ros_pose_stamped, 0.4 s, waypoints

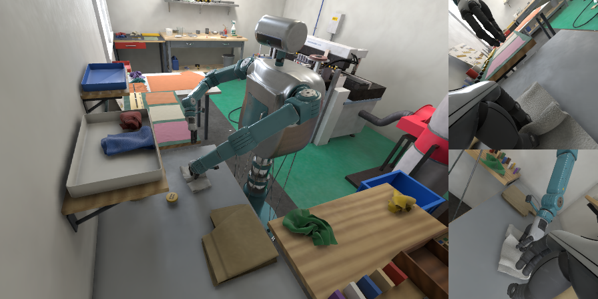R 385 -197 133, 2 7 -100, 20 98 7, 24, tips 15 27 124, 21 66 125, 4 67 125. L 434 -17 21, 2 -12 -99, -12 99 -12, 2, tips 15 -27 124, 21 -44 123, 4 -44 124. Base. Camera 667 834 860, -35 -73 -59, -92 38 7
right_pose: {position: {x: 0.3847, y: -0.1968, z: 0.1331}, orientation: {x: 0.100, y: 0.994, z: 0.033, w: 0.005}}
right_gripper: {position: 0.0241}
right_thumb: {thumb_x: 0.0149, thumb_y: 0.0273, thumb_z: 0.1241}
right_index: {index_x: 0.0212, index_y: 0.0662, index_z: 0.1251}
right_middle: {middle_x: 0.0042, middle_y: 0.0665, middle_z: 0.1247}
left_pose: {position: {x: 0.4339, y: -0.0167, z: 0.0211}, orientation: {x: -0.059, y: 0.996, z: -0.061, w: 0.006}}
left_gripper: {position: 0.0023}
left_thumb: {thumb_x: 0.0153, thumb_y: -0.0266, thumb_z: 0.1236}
left_index: {index_x: 0.0210, index_y: -0.0440, index_z: 0.1234}
left_middle: {middle_x: 0.0043, middle_y: -0.0438, middle_z: 0.1237}
base: {forward: 0.0000, left: 0.0000, turn_left: 0.000}

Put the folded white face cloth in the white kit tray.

right_pose: {position: {x: 0.3849, y: -0.1968, z: 0.1329}, orientation: {x: 0.100, y: 0.994, z: 0.034, w: 0.005}}
right_gripper: {position: 0.0240}
right_thumb: {thumb_x: 0.0153, thumb_y: 0.0266, thumb_z: 0.1241}
right_index: {index_x: 0.0212, index_y: 0.0661, index_z: 0.1251}
right_middle: {middle_x: 0.0042, middle_y: 0.0665, middle_z: 0.1248}
left_pose: {position: {x: 0.4333, y: -0.0145, z: 0.0397}, orientation: {x: -0.059, y: 0.997, z: -0.040, w: 0.002}}
left_gripper: {position: 0.0000}
left_thumb: {thumb_x: 0.0189, thumb_y: -0.0578, thumb_z: 0.1124}
left_index: {index_x: 0.0180, index_y: -0.0269, index_z: 0.1138}
left_middle: {middle_x: 0.0049, middle_y: -0.0361, middle_z: 0.1194}
base: {forward: 0.0001, left: 0.0000, turn_left: 0.000}
